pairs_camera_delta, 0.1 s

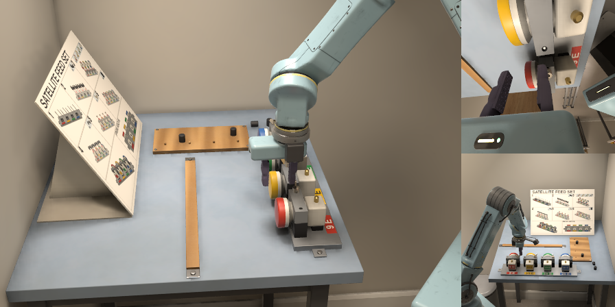R 114 47 1123, 1 87 50, 99 -7 11, 40. Base. Camera 692, -1 -87 -49

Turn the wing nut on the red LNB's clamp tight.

position x=+19 y=+3 z=-4 rotation rx=+0.1 ry=-0.6 rz=-0.2 | base forward=+0 left=+0 turn_left=+0.0
